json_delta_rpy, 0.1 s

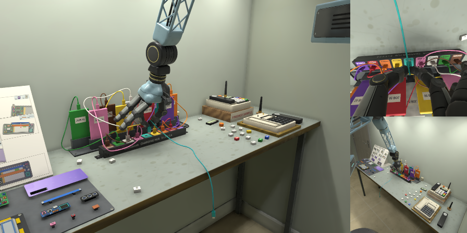R 562 603 919, 23 17 -96, -46 89 5, 1, tips 0 -11 176, 30 124 157, 0 13 179, -30 124 158. Base. Camera -398 589 1231, 95 -9 -29, -9 -100 0

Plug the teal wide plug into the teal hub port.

{"arm": {"position": {"x": 2.6, "y": 1.8, "z": 0.1}, "grip": 0.00}}
